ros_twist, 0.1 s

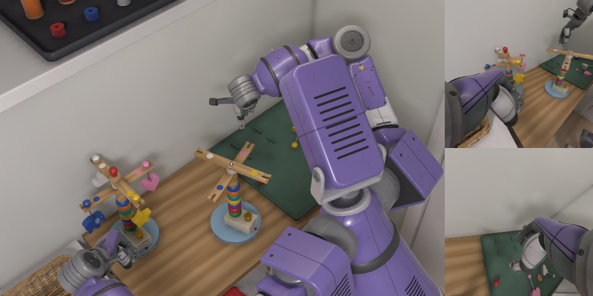R 509 -198 265, 0 -1 -100, 58 -81 0, 43, tips 15 18 124, 23 75 125, 6 76 125, -10 40 66. L 423 323 267, -25 -43 -87, -87 50 0, 0, tips 21 -44 81, 17 -48 125, 6 -44 74, -10 -40 66. Base. Camera -219 680 1344, 47 -50 -72, -77 -63 -6

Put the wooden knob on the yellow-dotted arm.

right_twist: {linear: {x: -0.120, y: -0.165, z: -0.130}, angular: {x: -0.01, y: -0.03, z: 0.71}}
right_gripper: {position: 0.043}
right_thumb: {thumb_x: 0.000, thumb_y: 0.000, thumb_z: 0.000}
right_index: {index_x: 0.000, index_y: 0.000, index_z: 0.000}
right_middle: {middle_x: 0.000, middle_y: 0.000, middle_z: 0.000}
right_ring: {ring_x: 0.000, ring_y: 0.000, ring_z: 0.000}
left_twist: {linear: {x: 0.000, y: 0.000, z: 0.000}, angular: {x: 0.00, y: 0.00, z: 0.00}}
left_gripper: {position: 0.000}
left_thumb: {thumb_x: 0.000, thumb_y: 0.000, thumb_z: 0.000}
left_index: {index_x: 0.000, index_y: 0.000, index_z: 0.000}
left_middle: {middle_x: 0.000, middle_y: 0.000, middle_z: 0.000}
left_ring: {ring_x: 0.000, ring_y: 0.000, ring_z: 0.000}
cmd_vel: {linear: {x: 0.000, y: 0.000}, angular: {z: 0.00}}
